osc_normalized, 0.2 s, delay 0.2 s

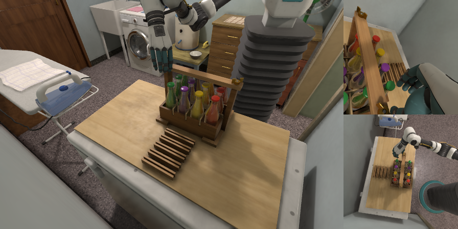R 524 -502 1113, 0 0 -100, 89 45 0, 40, tips 13 19 125, 21 74 126, 4 74 126, -12 74 122, -28 77 109. Base. Camera 1090 -345 1425, -69 -17 -70, -22 98 -3

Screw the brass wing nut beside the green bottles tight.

[-0.085, 0.013, 0.068, 0.000, 0.002, 0.007, 1.00, 0.012, 0.138, -0.053, -0.004, -0.077, -0.022, 0.000, -0.045, -0.010, 0.000, 0.000, 0.000, 0.000, 0.000, 0.000, -0.002, -0.001, -0.001]
